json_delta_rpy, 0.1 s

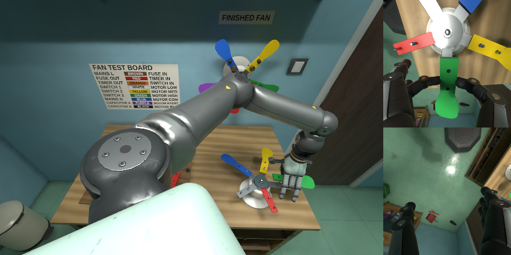R 522 -272 452, 0 0 -100, 0 100 0, 126, tips 0 -75 145, 23 74 147, 0 74 147, -23 74 147. L 603 240 144, -1 -2 -100, 61 79 -2, 25, tips 0 24 128, 23 -77 145, 0 -18 130, -23 -80 145. Base. Head 64 42. Camera 94 74 784, 32 66 -67, 90 -44 0

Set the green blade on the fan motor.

{"left": {"position": {"x": 2.5, "y": -2.8, "z": -3.7}, "rotation": {"roll": 0.0, "pitch": 0.0, "yaw": 0.7}, "grip": 0.08}}
